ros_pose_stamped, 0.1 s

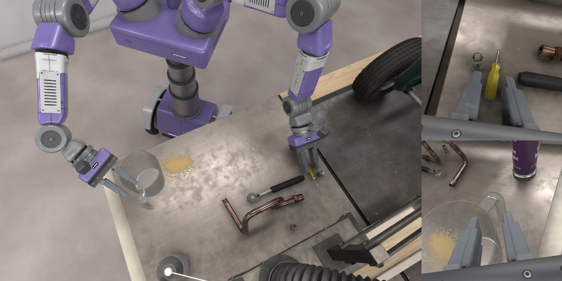R 644 142 143, 16 81 -57, 97 -23 -5, 30. L 355 648 19, 61 53 -59, 65 -76 0, 29. Camera 717 411 830, -38 -13 -91, -34 94 0
right_pose: {position: {x: 0.6438, y: 0.1422, z: 0.1429}, orientation: {x: -0.701, y: -0.541, z: -0.348, w: 0.306}}
right_gripper: {position: 0.0300}
left_pose: {position: {x: 0.3550, y: 0.6482, z: 0.0189}, orientation: {x: -0.835, y: -0.311, z: -0.426, w: 0.158}}
left_gripper: {position: 0.0292}

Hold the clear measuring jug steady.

right_pose: {position: {x: 0.6439, y: 0.1425, z: 0.1427}, orientation: {x: -0.701, y: -0.541, z: -0.348, w: 0.306}}
left_pose: {position: {x: 0.3566, y: 0.6493, z: 0.0183}, orientation: {x: -0.835, y: -0.314, z: -0.425, w: 0.158}}
